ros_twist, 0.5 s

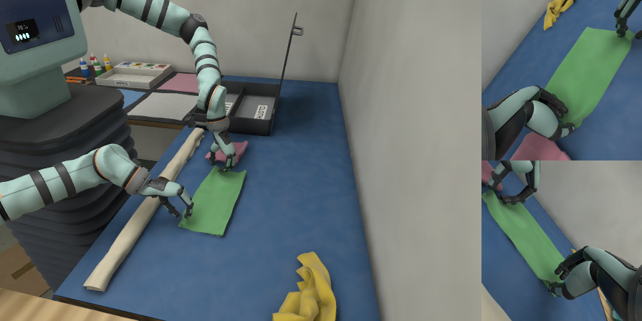R 400 -94 26, 31 0 -95, 94 14 31, 16, tips 13 25 105, 18 53 105, 3 53 105. L 423 108 27, -37 0 -93, -89 27 36, 19, tips 13 -24 104, 18 -55 105, 3 -55 105. Base. Camera 662 -528 527, -21 79 -58, 97 25 0

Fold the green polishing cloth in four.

right_twist: {linear: {x: -0.025, y: -0.008, z: 0.032}, angular: {x: 0.00, y: 0.00, z: 0.00}}
right_gripper: {position: 0.027}
right_thumb: {thumb_x: 0.001, thumb_y: -0.006, thumb_z: 0.000}
right_index: {index_x: 0.000, index_y: 0.006, index_z: 0.000}
right_middle: {middle_x: 0.000, middle_y: 0.003, middle_z: 0.000}
left_twist: {linear: {x: -0.003, y: 0.006, z: 0.032}, angular: {x: 0.00, y: 0.00, z: 0.00}}
left_gripper: {position: 0.030}
left_thumb: {thumb_x: 0.000, thumb_y: 0.000, thumb_z: 0.000}
left_index: {index_x: 0.000, index_y: -0.002, index_z: 0.000}
left_middle: {middle_x: 0.000, middle_y: -0.002, middle_z: 0.000}
cmd_vel: {linear: {x: 0.000, y: 0.000}, angular: {z: 0.000}}
